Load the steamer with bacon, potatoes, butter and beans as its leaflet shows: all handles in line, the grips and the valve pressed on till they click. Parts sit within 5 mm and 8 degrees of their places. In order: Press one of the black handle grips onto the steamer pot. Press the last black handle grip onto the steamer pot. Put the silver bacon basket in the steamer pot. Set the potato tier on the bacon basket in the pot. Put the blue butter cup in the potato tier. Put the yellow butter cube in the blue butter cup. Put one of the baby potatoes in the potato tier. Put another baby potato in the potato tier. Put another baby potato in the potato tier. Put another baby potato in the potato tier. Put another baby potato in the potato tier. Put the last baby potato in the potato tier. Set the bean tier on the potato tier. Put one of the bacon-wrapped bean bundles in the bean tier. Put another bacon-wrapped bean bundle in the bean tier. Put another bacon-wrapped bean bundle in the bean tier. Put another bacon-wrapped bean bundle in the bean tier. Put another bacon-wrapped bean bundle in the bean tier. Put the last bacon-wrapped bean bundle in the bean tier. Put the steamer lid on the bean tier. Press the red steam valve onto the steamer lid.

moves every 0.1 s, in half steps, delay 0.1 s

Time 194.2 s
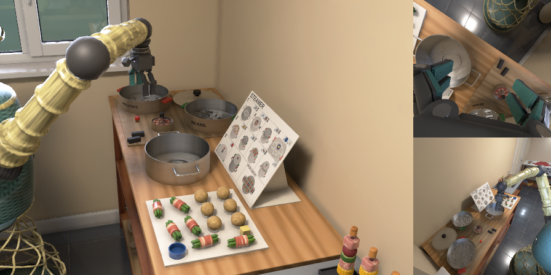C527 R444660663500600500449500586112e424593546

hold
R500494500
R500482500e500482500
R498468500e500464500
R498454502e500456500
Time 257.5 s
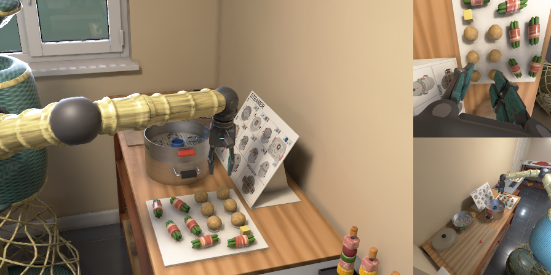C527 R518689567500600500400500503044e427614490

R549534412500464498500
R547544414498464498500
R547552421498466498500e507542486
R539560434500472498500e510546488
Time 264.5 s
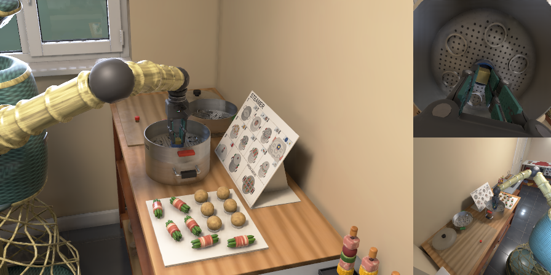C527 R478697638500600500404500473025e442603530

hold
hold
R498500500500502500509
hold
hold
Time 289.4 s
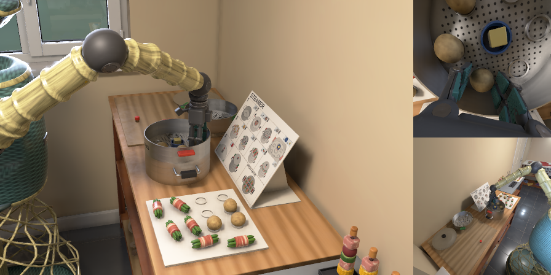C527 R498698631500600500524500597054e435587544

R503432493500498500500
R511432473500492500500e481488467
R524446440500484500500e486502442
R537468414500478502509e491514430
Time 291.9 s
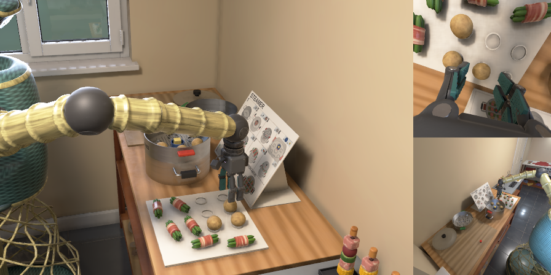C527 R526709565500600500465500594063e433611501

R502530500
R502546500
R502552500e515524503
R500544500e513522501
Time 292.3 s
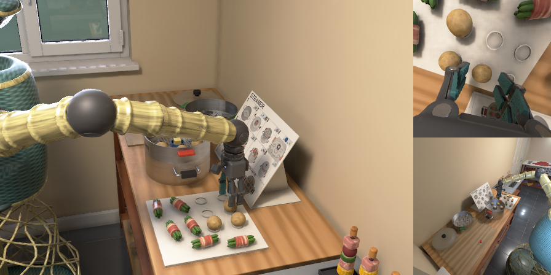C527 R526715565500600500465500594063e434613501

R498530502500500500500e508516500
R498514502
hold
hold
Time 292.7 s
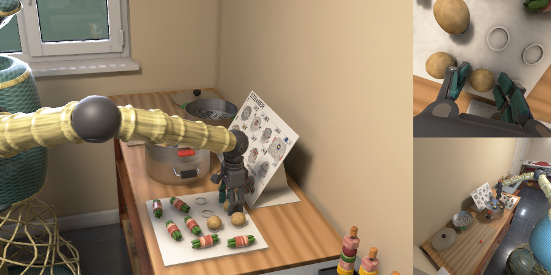C527 R526722565500600500465500594063e436617502

R498498500500500500481
hold
hold
hold
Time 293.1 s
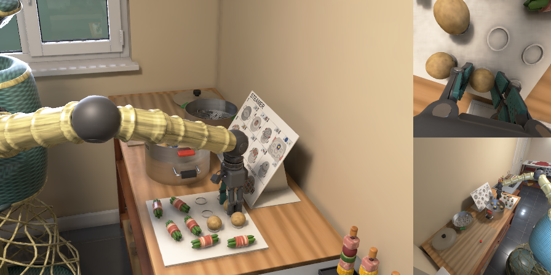C527 R526722565500600500465500594046e436617501

R500496500
R500480502
R499458504
R495430513500498500500
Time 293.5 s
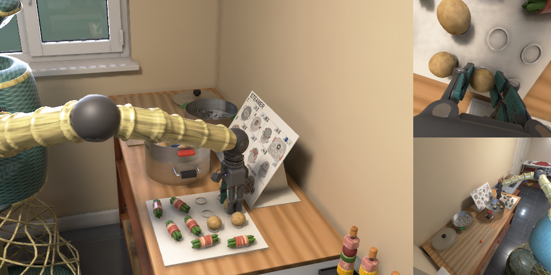C527 R526719565500600500465500594046e436616501

R489412527500496500500e482462504
R483406545498494500500e486462511
R478412558498492500500
R472424571500490500500
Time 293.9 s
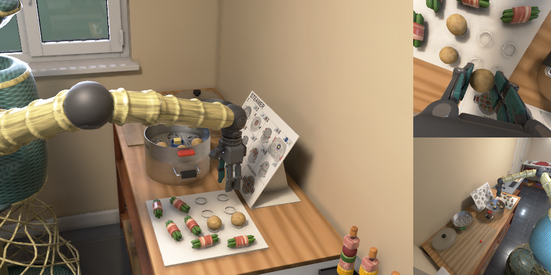C527 R524701572500600500462500592046e433608503

R468434580500488500500
R465442585500486502500e502470536
R466450589500486502500e504476538
R465458593500486500500e505476544
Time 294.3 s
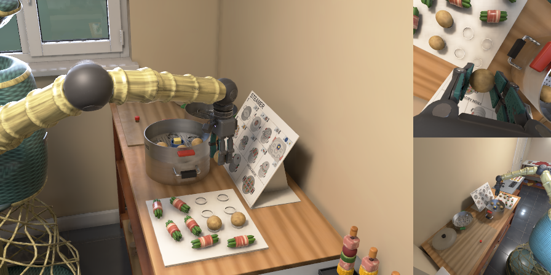C527 R517687590500600500453500588046e431600510

R463462596500486500500e506476548
R461466596500486500500e508476549
R462470598500486500500e509478553
R462478598502486502500e510482555
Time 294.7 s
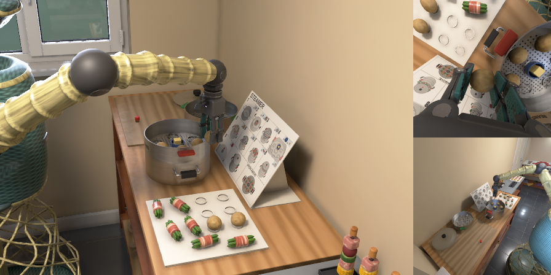C527 R509679610500600499444501583046e433594520

R462484598502486502500e510486557
R462490600500486500500e513490561
R460500600500486500500e514494565
R461518596500486500500e518502564
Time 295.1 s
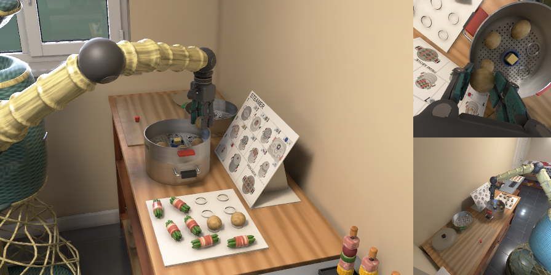C527 R500676632500600499435501576046e435591534

R465538587502488500500
R473560567502490502500
R481572545
R490562522502496500500e518526519
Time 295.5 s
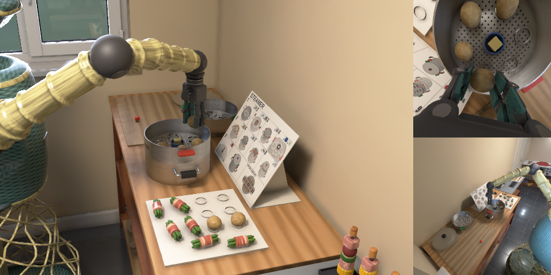C527 R494686649499600500429500571046e439592547

R497540507e513520505
R500520500e508512500
R500508500
hold
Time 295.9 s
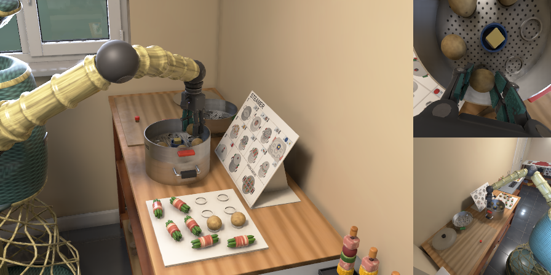C527 R493694651500600500428500570046e442596550

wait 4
R498500500
hold
hold
hold
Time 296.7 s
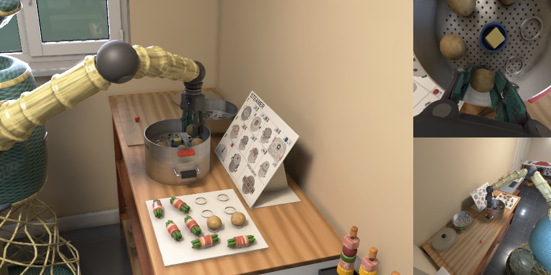C527 R493695651500600500428500570046e442596550

R500510500
R500522498
R500524500498500500500
R500520500
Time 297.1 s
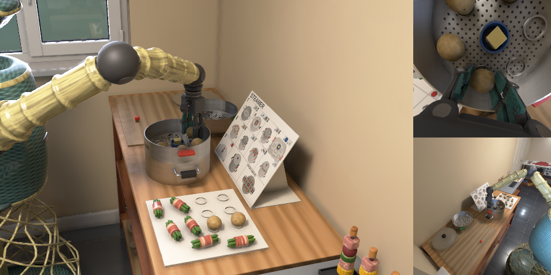C527 R493698651500600500428500570046e443597550

hold
R500502500
hold
hold
R498500500500500500508
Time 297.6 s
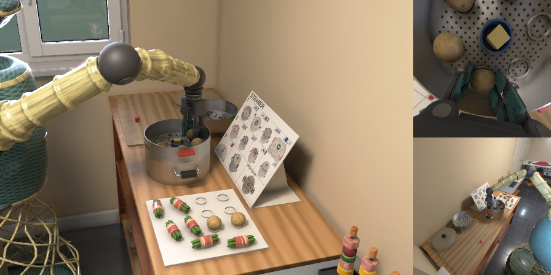C527 R493700651500600500428500570046e444598551

hold
hold
hold
R500496500
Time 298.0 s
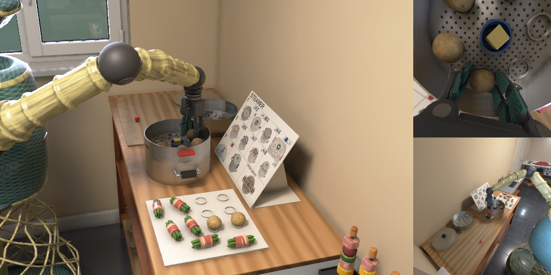C527 R493700651500600500428500570054e443598551

R500480500
R500462500e492490491
R502440498e487482486
R506428489500502500500e482474481
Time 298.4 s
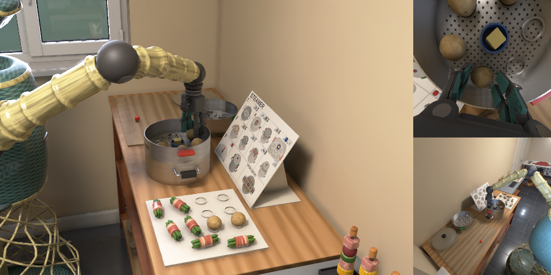C527 R493694651500600500428500570054e443597550

R514430460500506500500e478474464
R524444431500508500509e478482443
R534466411500510500500e480494435
R537486402500512500500e484502432
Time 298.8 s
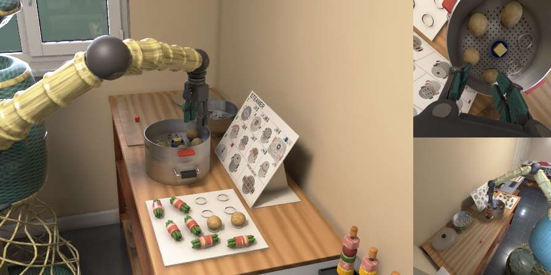C527 R497680640500600500431500573062e438592542

R537502402500512500500e486508433
R537508402500512500500e488512435
R536516400498512500500e489514439
R537520402498512500500e488516443
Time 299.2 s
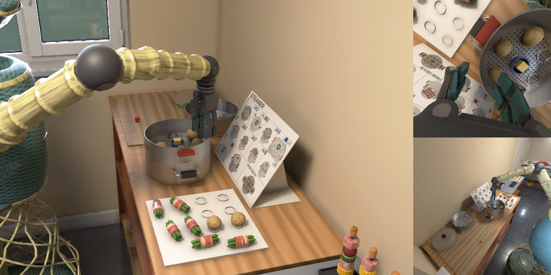C527 R505681618500600501439500579063e435593527

R535522405500512500500e488518445
R535524405500512500500e489520447
R537524402498512498500e489522449
R535528405498512498500e490524453
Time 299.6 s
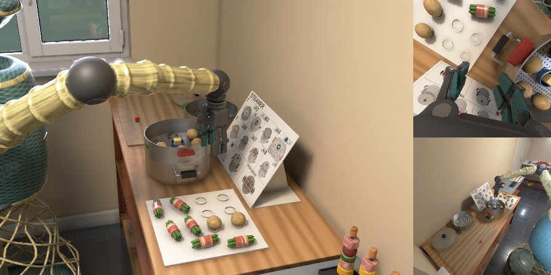C527 R513686597500600501446499584063e432597515

R535530407500512500500e490524455
R535530407500512500500e491524457
R535530405498512500500e494526460
R533532407498510500500e494528462
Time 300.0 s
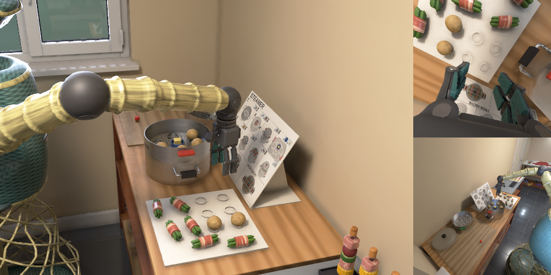C527 R521693576500600501454499589063e430603504

R534536409500510498500e494528464
R532538409500512498500e495530468
R530542418498510498500e499530474
R526544429498508500500e502530479
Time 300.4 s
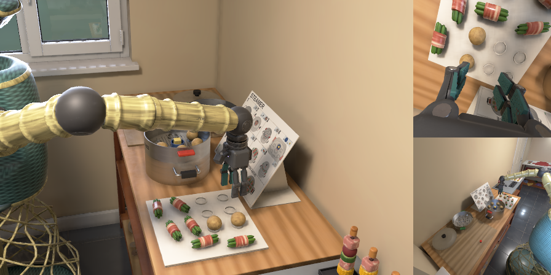C527 R528701555500600501461499592063e429610496

R517536455500506500500
R508526478
R501514494
R500506500
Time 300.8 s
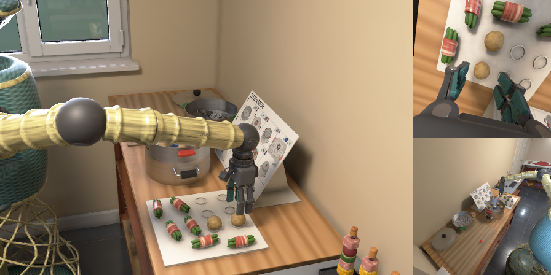C527 R531708546500600501464499593063e430615493

hold
hold
hold
R500514502
R500530502
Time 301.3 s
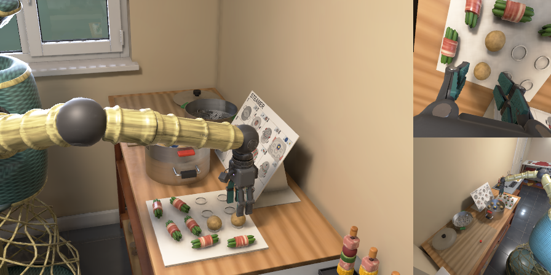C527 R531709546500600500464500593063e430615493

R500548502
R500554500e513524501
R500544500e510522500
R500528502e506514499
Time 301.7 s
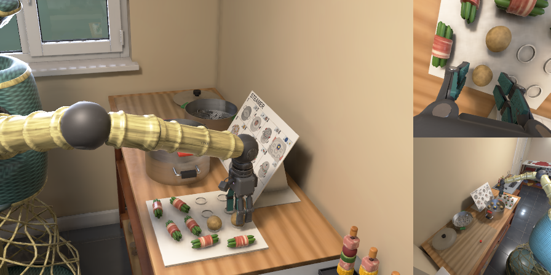C527 R532718546500600500464500593063e432619494

R498512502e504508499
hold
R498500500
R500500500500500500481
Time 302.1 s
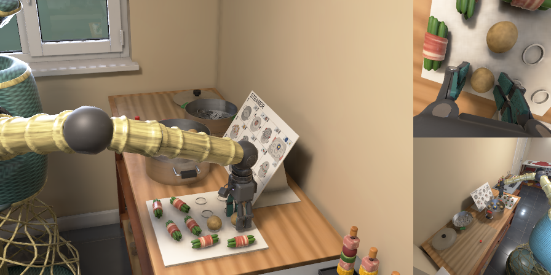C527 R531722547500600500464500593063e433621494

hold
hold
hold
R498494502
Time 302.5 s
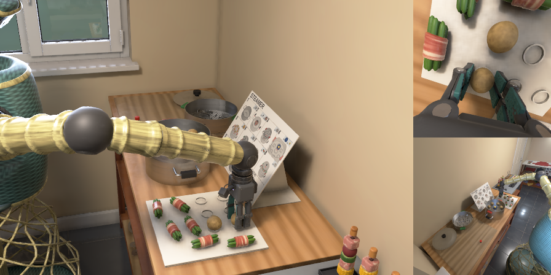C527 R532722546500600500464500593046e433621494

R498478502
R497458505498502498500
R489432515
R480414529500504500500e479460498
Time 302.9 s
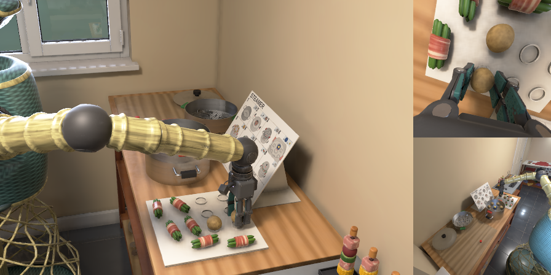C527 R531718547500600500465500594045e432618494

R468410544500508500500e478458501
R458420554500512500500
R451430566500512502500
R446438575500512502500
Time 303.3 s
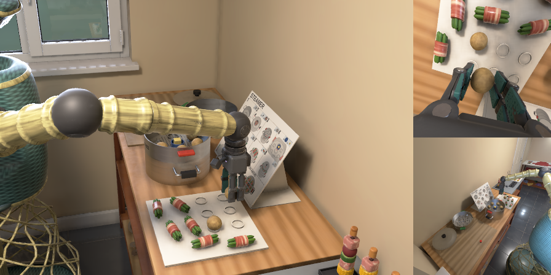C527 R525700555501600500470501596045e427608494

R441450578500514502500e486456519
R439456578500514502500e486460519
R439462580500514502500e489460525
R438464585500516500500e490460531
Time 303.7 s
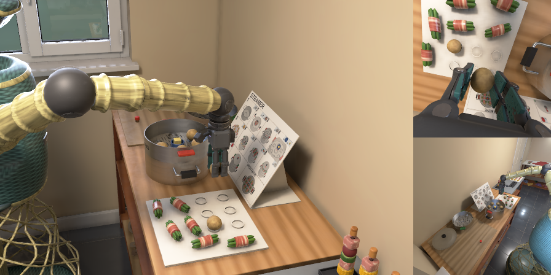C527 R512689571500600500480500598045e423598499

R437468587500516500500e491460535
R436472585500514502500e492460539
R436476583500514502500e492460540
R436478585500516502500e491462543
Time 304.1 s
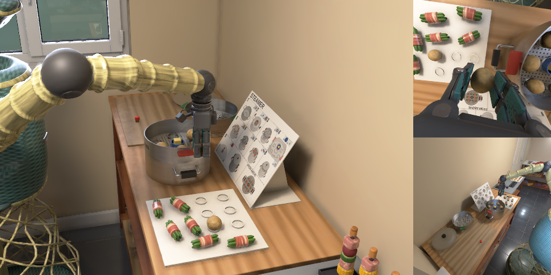C527 R499682590501600499492501600045e421588506

R435480587502516502500e492462547
R437482587502516500500e492462551
R436488585500516500500e495464554
R434492586500516502500e494466559
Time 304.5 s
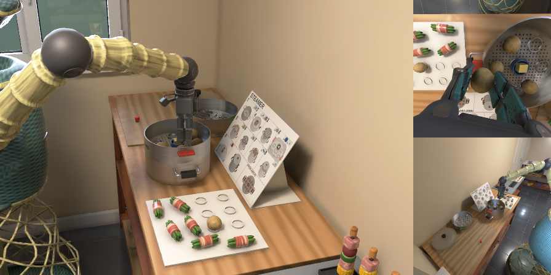C527 R485677608501600500504500600045e419580517

R435498587502514502500e495468562
R434508586500514502500e498472566
R438522583500516500500e502478569
R443540578502514500500
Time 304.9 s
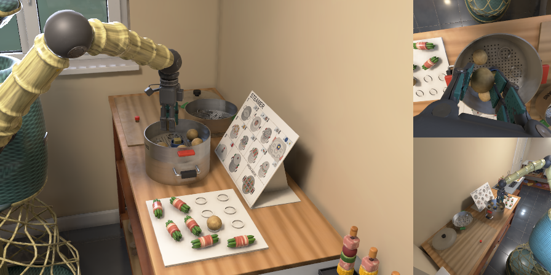C527 R471677627500600499515501599045e418572531

R454558561502510502500
R468570542500508502500
R484560522e522512536
R494540509e519514512
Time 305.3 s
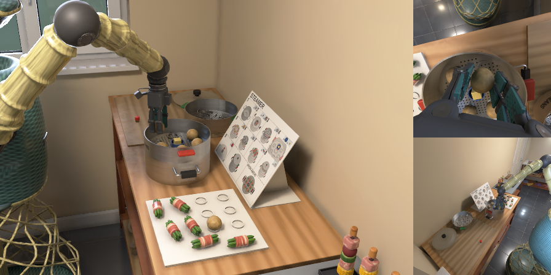C527 R460689641500600499524501597045e420570546

R498520500502500500500
R500508498
R500502500
hold
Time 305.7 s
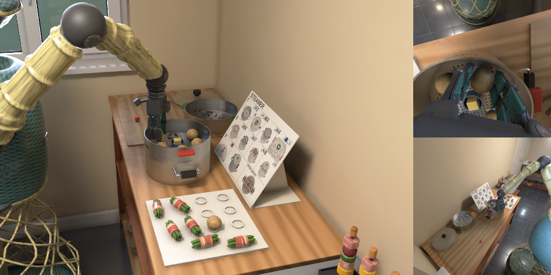C527 R460695642500600500525500597045e422572548

hold
hold
hold
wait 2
R500508500
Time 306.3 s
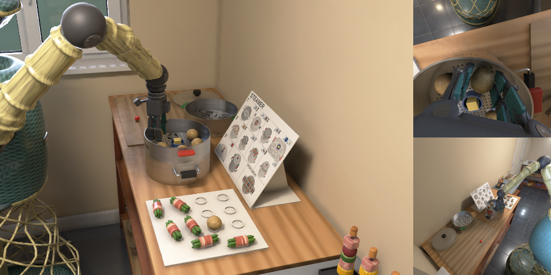C527 R460695642500600500525500597045e422572548

R502518498
R502522498
R500518500
R498510500
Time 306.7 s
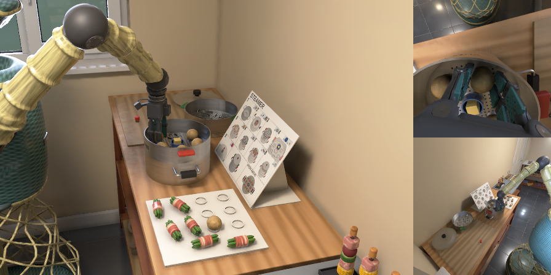C527 R460699641500600500525500597045e423573549

hold
hold
hold
R500500502500500500509
hold
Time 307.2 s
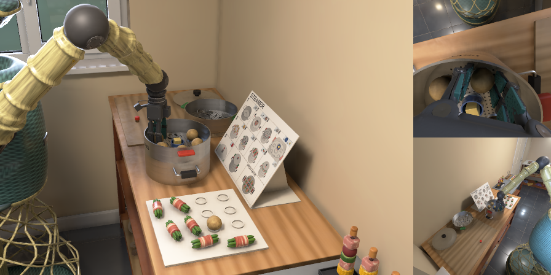C527 R460700641500600500525500597045e424573550

hold
hold
R500488500
R500470500e491494486
